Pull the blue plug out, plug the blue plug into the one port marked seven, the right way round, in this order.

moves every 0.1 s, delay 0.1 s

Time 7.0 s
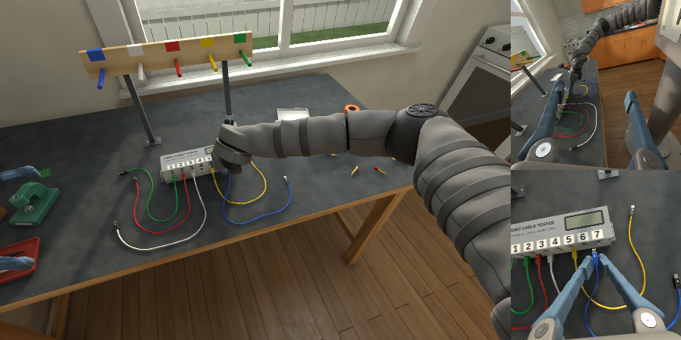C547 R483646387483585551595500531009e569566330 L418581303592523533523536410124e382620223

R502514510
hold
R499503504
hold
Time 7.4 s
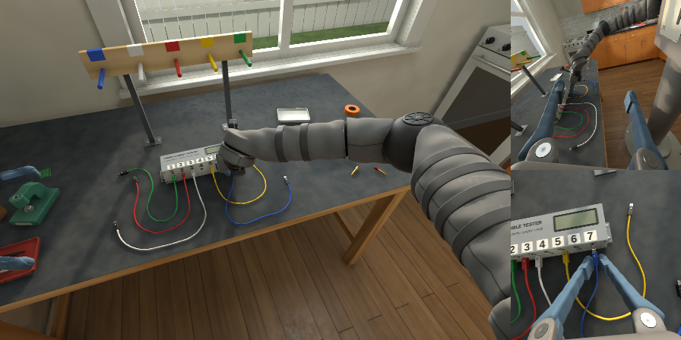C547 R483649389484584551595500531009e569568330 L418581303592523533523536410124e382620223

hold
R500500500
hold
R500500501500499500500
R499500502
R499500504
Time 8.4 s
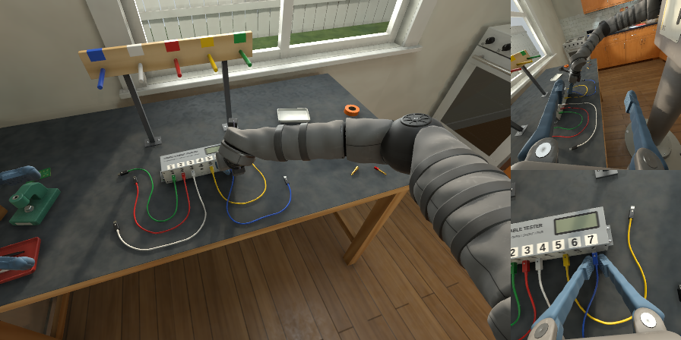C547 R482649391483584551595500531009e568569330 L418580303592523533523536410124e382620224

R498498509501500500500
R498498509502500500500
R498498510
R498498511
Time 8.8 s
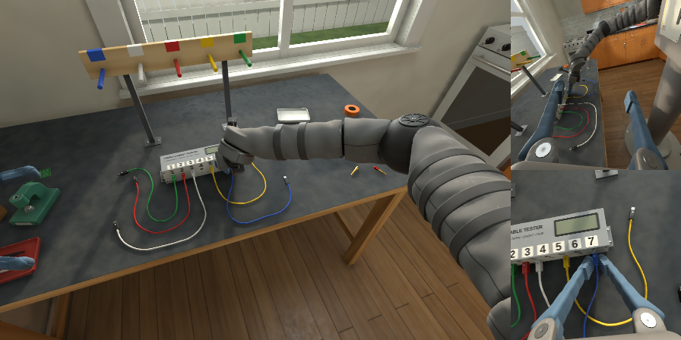C547 R482649392483584552595500532009e567569330 L418580304592523533523536410124e382620224

hold
R499498506
R500499503500500500500
R500500500
R500500499
R500500498500500500500
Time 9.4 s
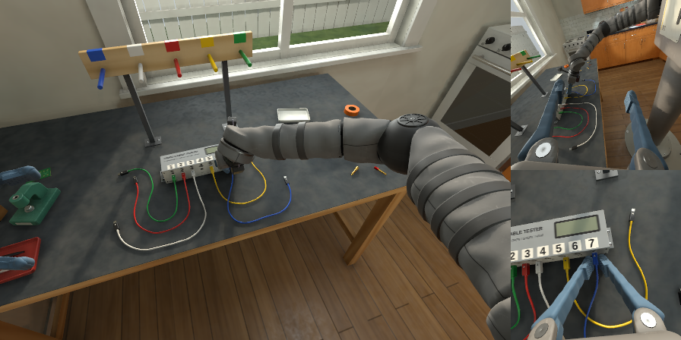C547 R482649392483584551595500531009e567569330 L418581304592523533523536410124e382620224

hold
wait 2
R500500499499500500520
R500500500
R500499499
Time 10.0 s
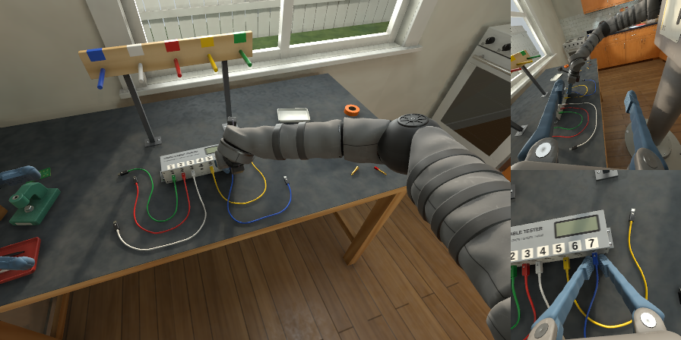C547 R482649392483584551595500531009e567569330 L418581303592523533523536410124e382620223

R500498499
R501493496
R503488493
R505477486e513481502
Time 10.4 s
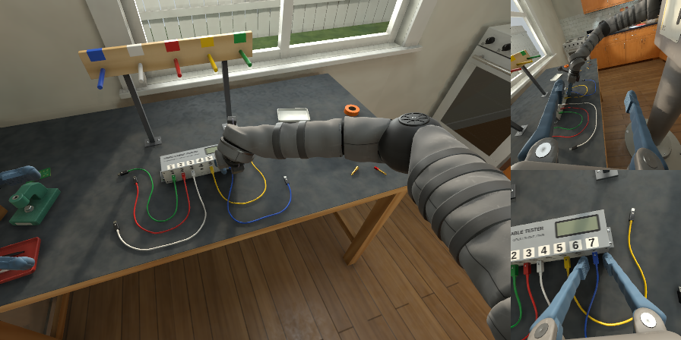C547 R482646391483584551595500531029e568568330 L418581303592523533523536410124e382620224

R507467480500500500522e517473502
R509456474
R510451471500500500525
R510455473
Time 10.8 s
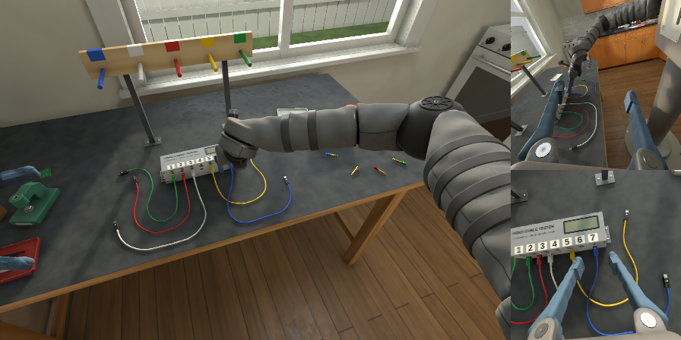C547 R485635384483584551595500532067e574558330 L418581303592523533523536410124e382620224

R508464477
R505477485
hold
hold
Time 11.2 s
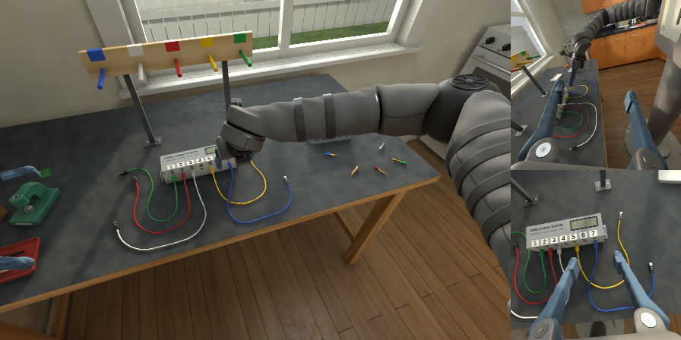C547 R487625378483584551595500532070e578552330 L418581303592523533523536410124e382620224

R500499500
hold
hold
hold
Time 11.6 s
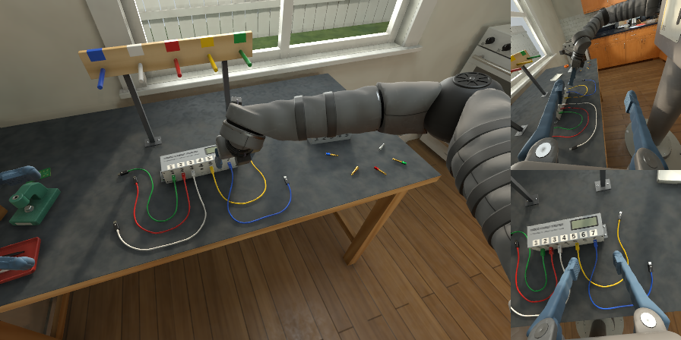C547 R487625378483584551595500531070e578552330 L418581303592523533523536410124e382620224

hold
hold
hold
hold
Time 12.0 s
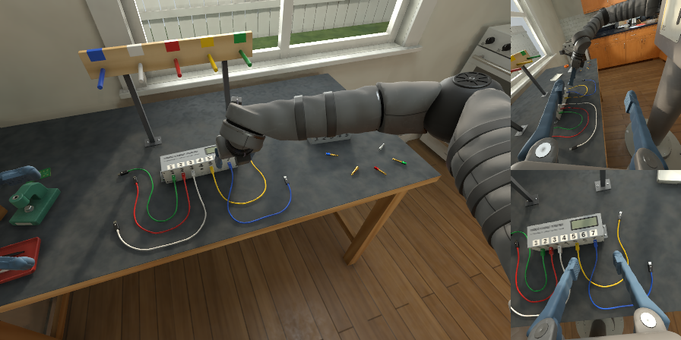C547 R487625378483584551595500531070e578551330 L418581303592523533523536410124e382620224

done
